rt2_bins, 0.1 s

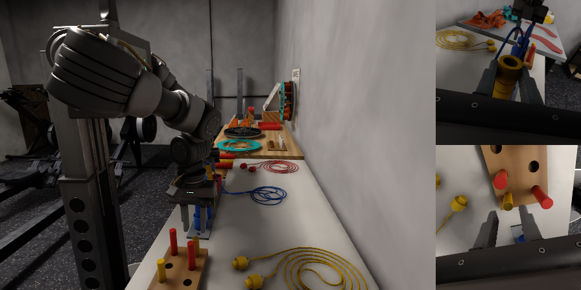R 375 -373 109, 0 0 -100, -100 9 0, 33. L 381 -86 161, 16 -97 -16, -99 -16 -1, 32. Base. Camera 473 -924 474, -6 96 -26, 100 5 -2

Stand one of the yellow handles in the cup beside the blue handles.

0 128 128 128 128 128 128 178 128 128 123 128 128 128 193 128 128 128
